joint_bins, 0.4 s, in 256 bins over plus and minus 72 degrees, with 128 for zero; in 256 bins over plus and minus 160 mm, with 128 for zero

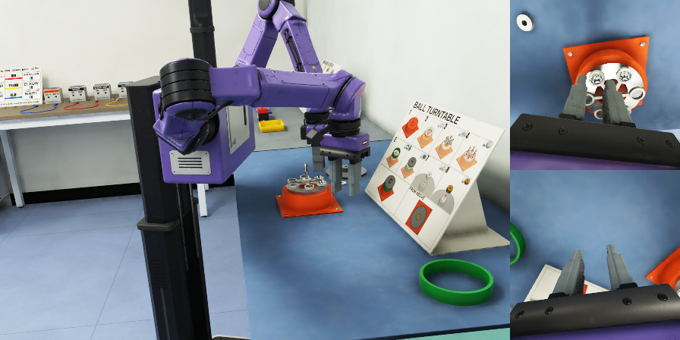R joints 143 58 43 117 -38 -95 12, 441 -261 1011, 0 0 -100, -89 46 0, 34. L joints 158 5 41 127 -14 -48 -109, 341 51 966, 0 0 -100, 1 -100 0, 25. Torso joints 730. Base. Camera 533 -1302 1385, -26 92 -30, 97 25 -7

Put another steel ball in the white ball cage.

128 128 128 128 128 128 128 93 130 144 109 123 126 115 122 69 128 128 128 128
